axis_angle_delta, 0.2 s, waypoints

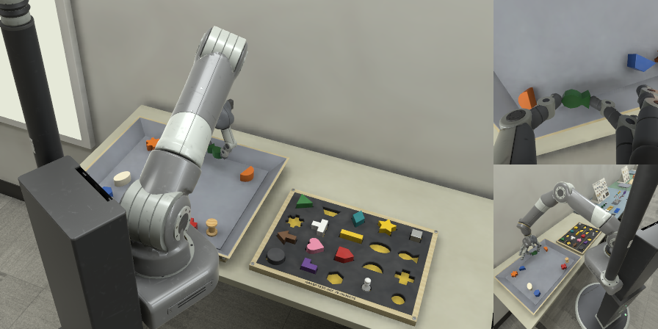R 559 433 888, 0 3 -100, -6 100 3, 49, tips 0 -38 176, 30 111 168, 0 34 178, -30 111 167. Base. Camera -369 -734 2042, 52 57 -64, 75 -66 2

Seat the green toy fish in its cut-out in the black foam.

position: 1.2 -4.8 0.7; rotation: 0.00 0.00 -1.00 12.0; gripper: 3.4; thumb: 0.0 0.6 -0.1; index: 0.0 -0.8 0.5; middle: 0.0 -0.9 -0.2; ring: 0.0 -0.8 0.5
base: 0.0 0.0 0.0
